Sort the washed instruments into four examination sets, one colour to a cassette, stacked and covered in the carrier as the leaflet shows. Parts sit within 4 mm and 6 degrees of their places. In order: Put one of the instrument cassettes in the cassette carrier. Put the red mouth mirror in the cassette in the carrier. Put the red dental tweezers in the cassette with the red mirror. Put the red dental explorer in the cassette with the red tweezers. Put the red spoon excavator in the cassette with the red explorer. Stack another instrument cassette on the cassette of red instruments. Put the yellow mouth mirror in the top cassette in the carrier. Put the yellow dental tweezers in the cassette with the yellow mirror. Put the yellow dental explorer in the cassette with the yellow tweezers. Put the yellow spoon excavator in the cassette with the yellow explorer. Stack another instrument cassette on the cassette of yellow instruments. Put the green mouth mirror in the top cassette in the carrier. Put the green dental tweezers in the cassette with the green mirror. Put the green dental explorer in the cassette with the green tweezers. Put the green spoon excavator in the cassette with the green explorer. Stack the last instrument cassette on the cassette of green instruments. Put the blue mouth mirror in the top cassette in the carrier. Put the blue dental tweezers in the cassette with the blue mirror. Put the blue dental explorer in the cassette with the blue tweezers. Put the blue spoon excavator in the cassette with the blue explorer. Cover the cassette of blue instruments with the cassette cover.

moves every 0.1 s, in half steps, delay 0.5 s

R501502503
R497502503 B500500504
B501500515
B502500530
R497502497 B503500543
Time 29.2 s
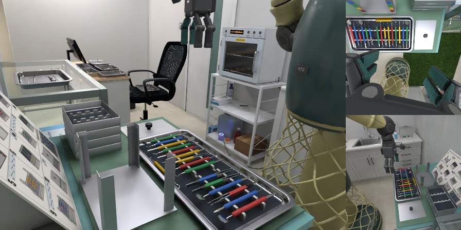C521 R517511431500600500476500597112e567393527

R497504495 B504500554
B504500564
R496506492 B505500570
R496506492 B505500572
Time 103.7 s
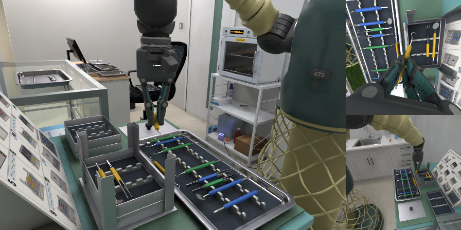C521 R488547376500600500402500480009e506430483

R504560501
R504534501497502501500
R504518501
R504510501
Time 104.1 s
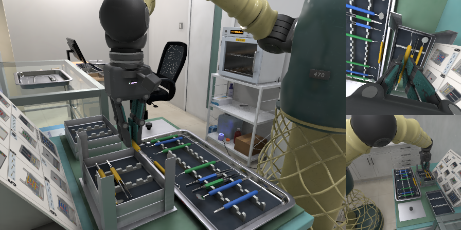C521 R477555364500600500413500450009e501445473

hold
R503502503
hold
hold
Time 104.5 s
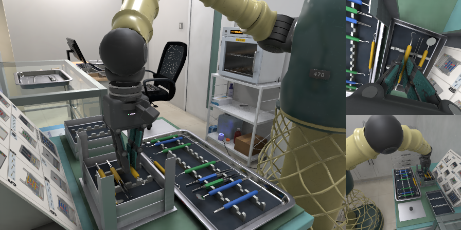C521 R477568363499600500414499449009e499451469

hold
hold
hold
R501512503502500501500
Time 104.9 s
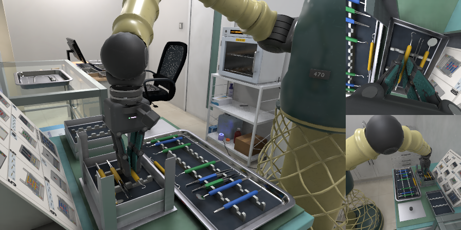C521 R477570363499600499414499449009e499451469

R499524502
R500524500
R502516501
R503508503
R504502501500500500510
R502502501500500500503
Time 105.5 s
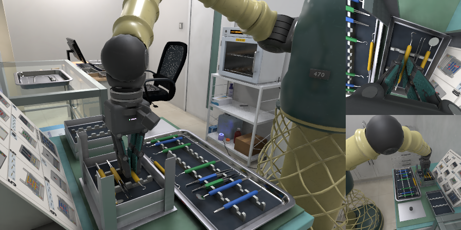C521 R477572363499600500414499449009e499452468

R502498501
R501484503
R503468503
R508454507499500504500e502496501
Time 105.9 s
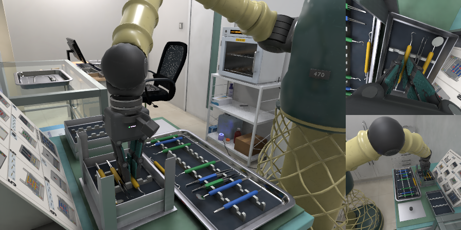C521 R476575363499600500414499449010e499453467

R513450513495500509500
R522466524489500520500
R530486531481500532500
R537496535479500538500e542434493
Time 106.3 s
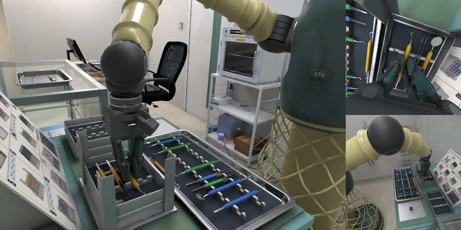C521 R476573363499600500414499449012e499453467

R540498538479500538500
R537502535481498532500
R534502532483498528500e552456456
R529504533485500527500e533480464
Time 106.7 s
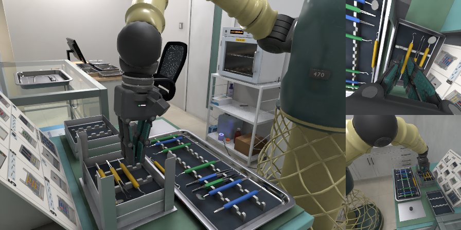C521 R480565367488599494415487449012e502443473

R526508529485502527500
R523512526483500528500
R520526523483500528500
R517542520483500526500
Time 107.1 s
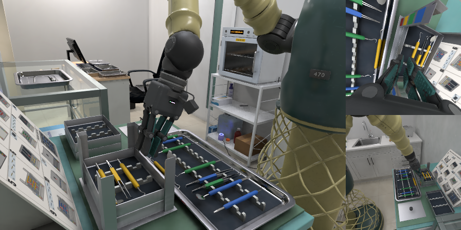C521 R487564374464591479422458453012e515424471

R511546510487500521500
R505538504491500514500
R503524503495500509500
R503512503
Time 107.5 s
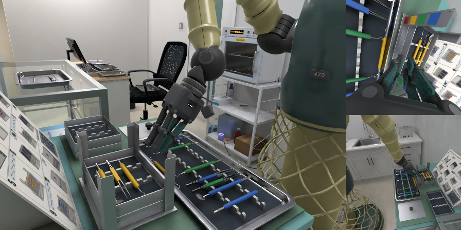C521 R492566380446578468433437460012e518421470

R501506503499500504500
R502504501499500502500
R502502501
hold
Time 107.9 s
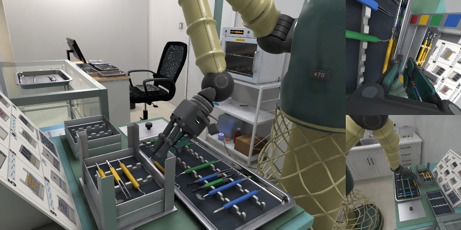C521 R494574382437567462442426465012e510433468

hold
hold
hold
hold
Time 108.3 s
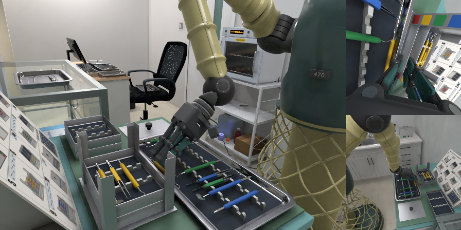C521 R494576382435566461444425466012e509436467

R501502503
R500510500
R499520497501500498500
R499524497
R500522500
R501518503
R501512503
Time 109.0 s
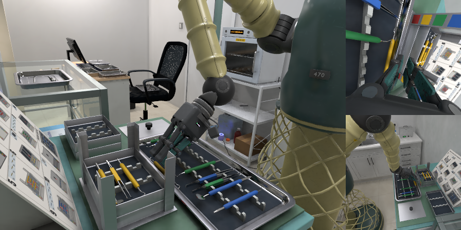C521 R494576382435566461444425466012e509436467

R501508503
hold
hold
R502504501
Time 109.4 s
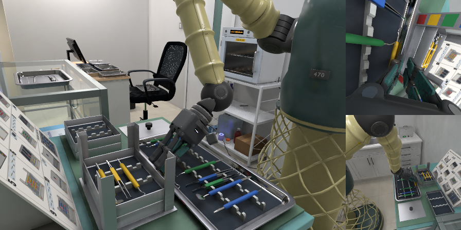C521 R494580381436567462443425466012e507439465

R505504504
R509504505
R512502508
R514500509
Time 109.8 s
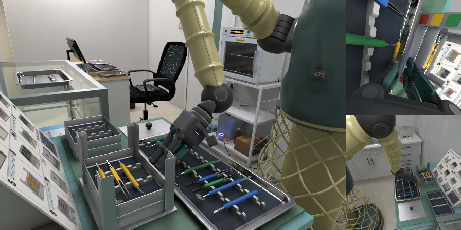C521 R494581381436566462443425466012e507440464

R512500508
R509502505
R505502504
R504500501
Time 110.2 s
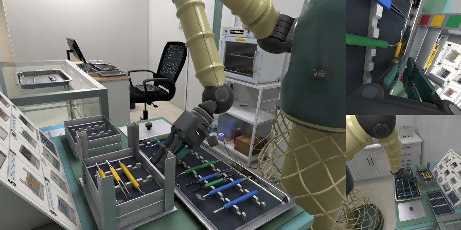C521 R495582382436567462443425466012e506440464

R502492501
R500484500501500498504
R500488500504500493500
R499494502509500486500
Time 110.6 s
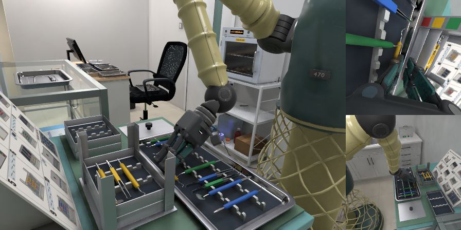C521 R497582383436567462443425466012e507440464

R501500503514500477500
R503502503518500470500
R505500504521500469500
R508498502521500467500e548462457
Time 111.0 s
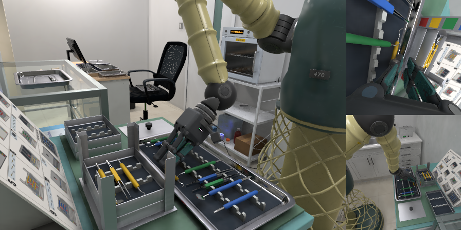C521 R497580383437568462442426465016e507439465

R506498502519502468500e529480467
R502498501516502469500e493510496
R501502504518500470500e456544526
R503502505521500469500e431568543
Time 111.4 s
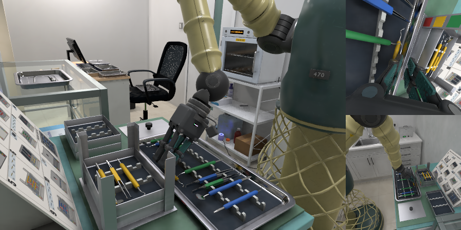C521 R496580383450582470430442458016e511432467

R504502506519500466500
R505498504516500469500
R507500504514498477500
R505500504510498482500
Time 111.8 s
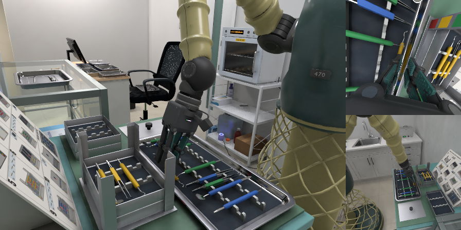C521 R497579383471594483419466452016e517425465

R504500501506500487500
hold
hold
hold
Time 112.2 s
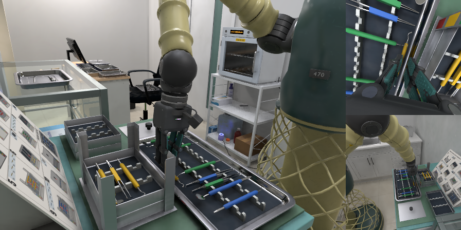C521 R498579384493600495414491449016e505436475

hold
hold
R501500503
hold
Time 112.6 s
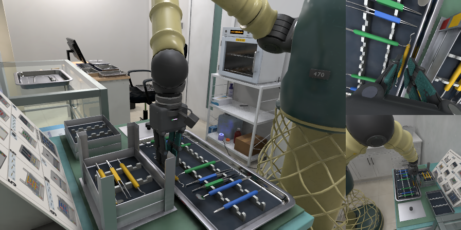C521 R498579384500600499414500449016e501441478

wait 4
R502502501502500501500
hold
R502502501
hold
hold
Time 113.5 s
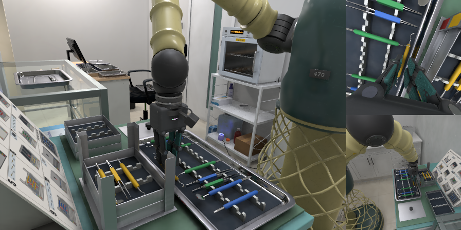C521 R498579384500600499414500449016e501441478

R504510501500502500500
R504520501500504500500
R504526501
R504524501
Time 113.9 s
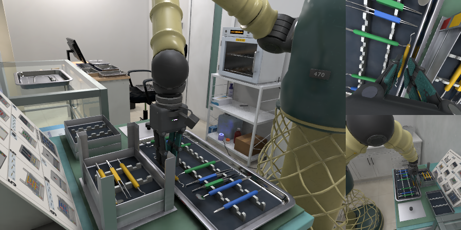C521 R498579384500600500414500449016e501441477

R504518501
R504510501
R502504501
R502502501500500500492
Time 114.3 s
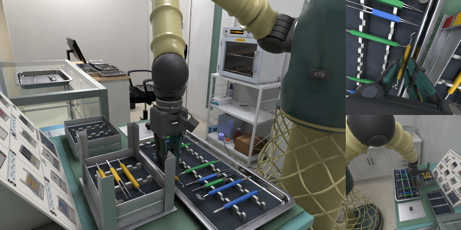C521 R498582384500600500413500450016e501442476

R502502501500500500492
R502502501499500502492
R504502501499500502497
R501502503
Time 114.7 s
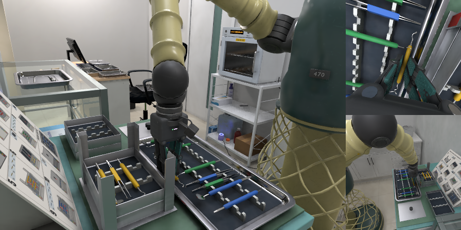C521 R498585384500600500413500450016e501444474

R499500504497498501500
R496498507496498505500e492516498
R494498513492498512500
R493498515490498518500
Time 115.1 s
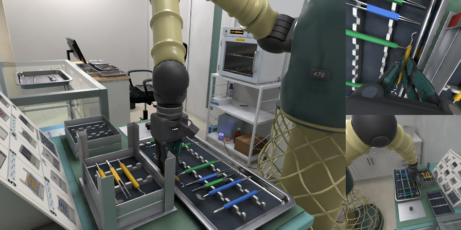C521 R498585384499600500413499450009e501443474

R496498511489500520500
R497500510489500520500
R498500506490500518500
R499498504491500516500e523488461
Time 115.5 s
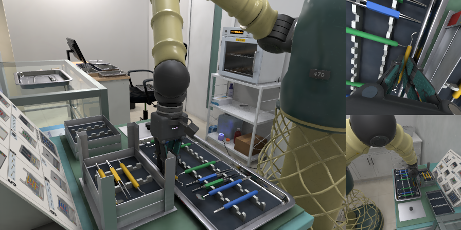C521 R497585385497600498414496449009e501443475

R499498502491500516500
R502500501491500516500
R501496498491500516500
R500492500493500517500e516500469
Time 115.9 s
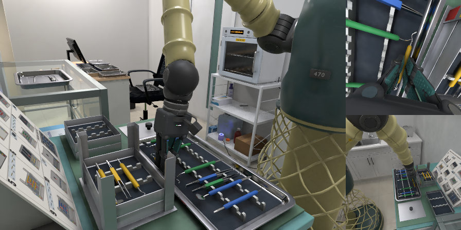C521 R496584387483598490416480450009e508434471

R497486501e514498475
R499480502e511496485
R500472500e509492492
R501464503501500498500e505492504
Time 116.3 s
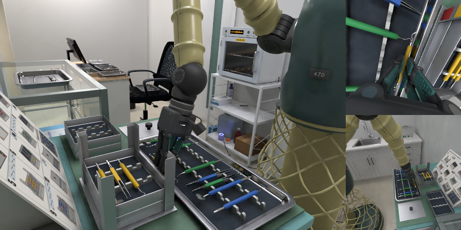C521 R495584387472594483419467452009e516427464

R501442503504500493500e493488534
R501416503508500488500e479492565
R502394501510500482500e463504589
R498384493511500478500e450522591
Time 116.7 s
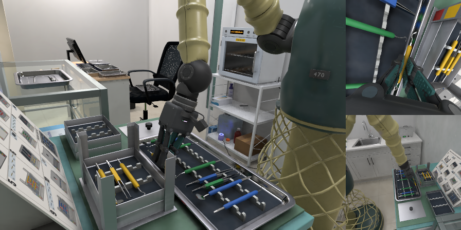C521 R495580386466592480421461453009e519424463

R481392469514500475500e442548555
R464414442517500472500e442570498
R451456419517500472500e445590442
R447498411514500475500e451600404
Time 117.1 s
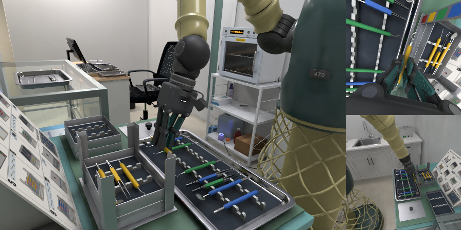C521 R495565386472595484419468451009e521417472

R463556438509500486500e459598405
R484598472502500494500
R496606494
R500590500
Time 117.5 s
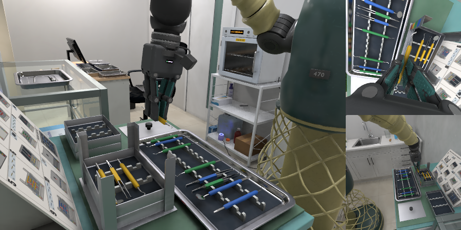C521 R489543377490599495415489449009e513421487

R504566501
R504540501
R501518503
R501510504
